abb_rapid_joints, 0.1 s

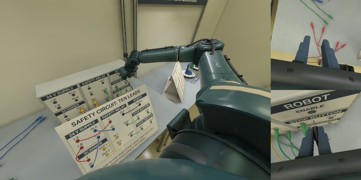R joints 105 64 -116 96 73 -48 40, 581 -372 216, 57 0 -82, 0 -100 0, 11. L joints 72 111 -46 131 101 -81 26, 325 417 367, 46 1 -89, 1 -100 0, 25. Torso joints 497. Base. Head -41 40. Camera 94 -55 585, 58 -50 -64, -65 -76 0
T_ROB_R: MoveAbsJ [104.7,64.1,-115.6,95.8,73.3,-48.4,40.1], vmax, fine, tool0;
T_ROB_R: g_MoveTo 10.6;
T_ROB_L: MoveAbsJ [72.1,110.7,-46.5,131.1,100.8,-80.6,25.8], vmax, fine, tool0;
T_ROB_L: g_MoveTo 24.6;
Set_torso [497.2];
Set_base [0.0,0.0,0.0];
Set_head [-40.8,40.0];

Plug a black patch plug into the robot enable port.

T_ROB_R: MoveAbsJ [104.4,64.1,-115.4,95.7,73.3,-48.4,40.0], vmax, fine, tool0;
T_ROB_R: g_MoveTo 0.4;
T_ROB_L: MoveAbsJ [72.1,110.7,-46.4,131.0,100.8,-80.7,25.8], vmax, fine, tool0;
